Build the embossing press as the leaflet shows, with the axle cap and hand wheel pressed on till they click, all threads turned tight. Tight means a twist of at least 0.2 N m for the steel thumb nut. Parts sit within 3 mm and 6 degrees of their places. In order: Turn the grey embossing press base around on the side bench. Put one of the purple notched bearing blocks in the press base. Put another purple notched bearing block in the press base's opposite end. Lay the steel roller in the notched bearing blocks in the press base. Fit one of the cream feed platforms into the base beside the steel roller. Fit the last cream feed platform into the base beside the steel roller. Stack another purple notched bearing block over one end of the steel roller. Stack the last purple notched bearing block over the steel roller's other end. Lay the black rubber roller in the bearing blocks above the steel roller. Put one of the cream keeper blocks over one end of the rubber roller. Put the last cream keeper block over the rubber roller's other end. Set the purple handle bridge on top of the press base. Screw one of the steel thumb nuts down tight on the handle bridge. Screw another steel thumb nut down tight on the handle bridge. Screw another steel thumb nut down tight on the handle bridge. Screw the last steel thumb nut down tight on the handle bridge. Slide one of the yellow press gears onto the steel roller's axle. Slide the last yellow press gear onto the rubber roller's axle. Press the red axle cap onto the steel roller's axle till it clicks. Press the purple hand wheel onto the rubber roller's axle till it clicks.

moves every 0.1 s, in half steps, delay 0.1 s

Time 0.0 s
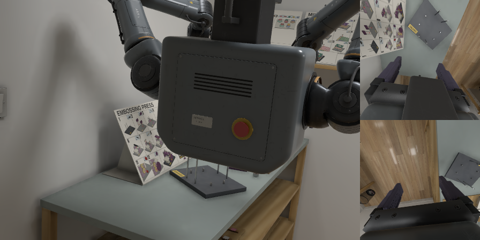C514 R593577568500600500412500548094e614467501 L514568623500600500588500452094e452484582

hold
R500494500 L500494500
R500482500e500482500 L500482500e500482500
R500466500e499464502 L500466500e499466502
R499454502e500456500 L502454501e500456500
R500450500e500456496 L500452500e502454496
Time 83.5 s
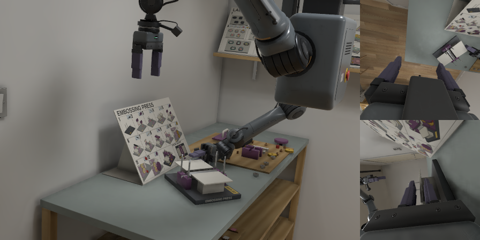C514 R519640654431503427497600506024e628586697 L474548565500600500548500588094e515463502

R579496583543498469500
R592494583546496466518
R597492583549496465500
R598492584549496465500
R598490585549494465500
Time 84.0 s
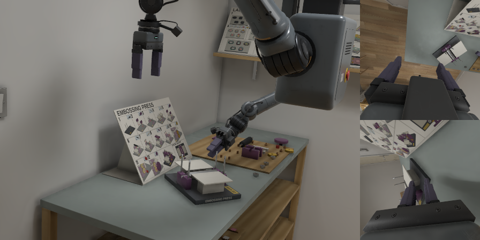C514 R540639675440547436524588542025e645561715 L475548565500600500548500588094e515463502

R599488586547494464500
R600488589548494462500
R600488589546492461500
R600486589546492461500
R600484591546492461500
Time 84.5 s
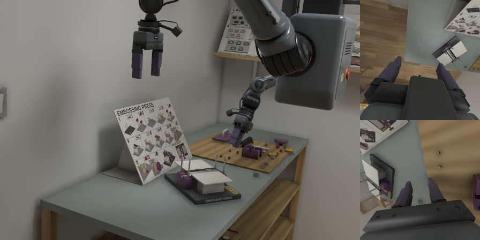C514 R571635701470590468546543578042e656537720 L475548565500600500548500588094e515463502

R597484587543492462500
R587490576538494464500
R557512549527496475500
R525532522512498488500
R508526506502498495500
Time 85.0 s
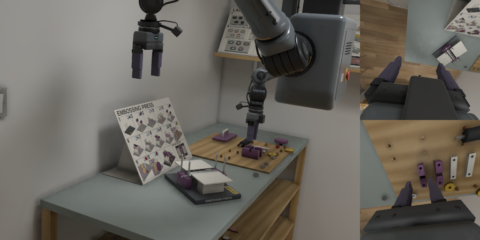C514 R592634720499600499548501588042e659531720 L475548565500600500548500588094e515463502

R502510501
hold
hold
R499520502502502501500
R500538504
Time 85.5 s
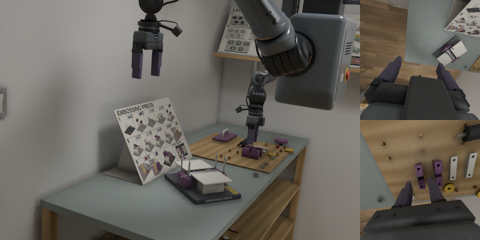C514 R593636720500600499548500588042e657533720 L475548565500600500548500588094e515463502

R500542500
R500538500
R500530500
R500520500500500500460
R500510500500500500460
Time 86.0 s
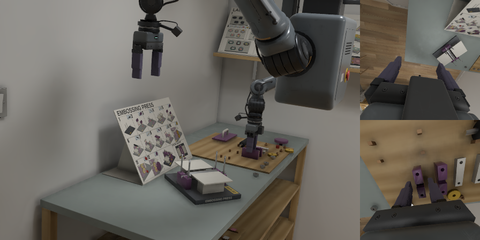C514 R593647720500600500548500588042e655538720 L475548565500600500548500588094e515463502

R499502502500500500460
R500500500
R500500500500500500471
hold
R500496500
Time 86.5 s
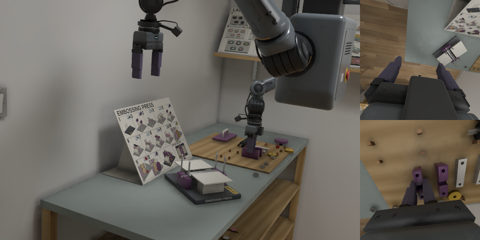C514 R593648721500600500548500588020e655539720 L475548565500600500548500588094e515463502

R498480495
R492462488500502500500
R481456463500508500500
R466462434500514500500
R453466409500518500500
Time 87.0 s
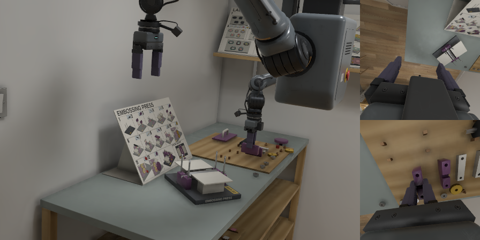C514 R591641717500600500551500586019e655537720 L475548565500600500548500588094e515463502

R449466398500520500500e448544503
R448464396500520500500e427536507
R447464398498520499500e408524509
R450468405498518499500e397510509
R456472412501516498500e390490510
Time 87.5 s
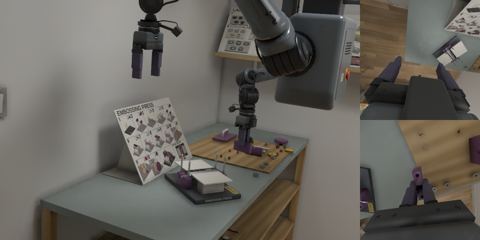C514 R575630687499600500567500574019e639546722 L475548565500600500548500588094e515463503

R457470411501518498500e378476504
R451466404498520499500e362466491
R449464398500520500500e350458477
R447464398500522500500e347448460
R448464396498522499500e352432445
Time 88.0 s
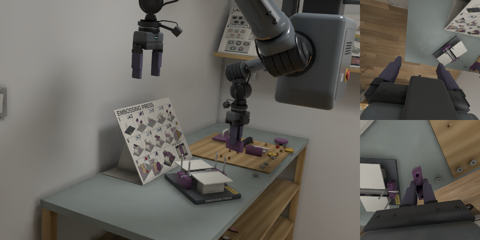C514 R562621661500600501579500562019e604539721 L475548565500600500548500588094e515463503

R448464396498520499500e356414425
R449466398500520500500e372408414 Le502500496
R452470406500520500500e397414408
R463484426498514499500e430432422
R478506457498508499500e460470447
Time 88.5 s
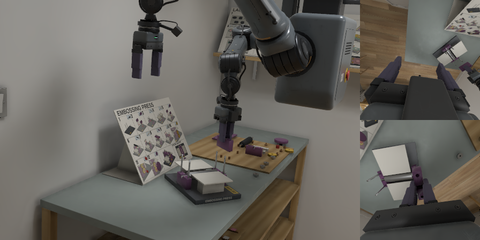C514 R548613634500600501589500546019e567517700 L474548565500600500548500588094e515463503

R491516481
hold
R498502499
hold
hold
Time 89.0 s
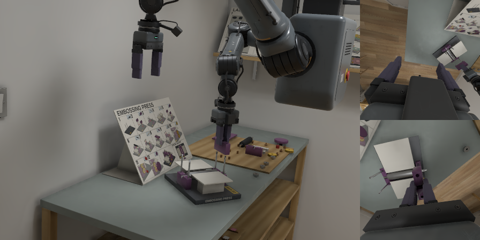C514 R546615630500600500590500544019e561514694 L475548565500600500548500588094e515463503

R501500498500502500500
R497500497
R497502497
R498506499
R500510500
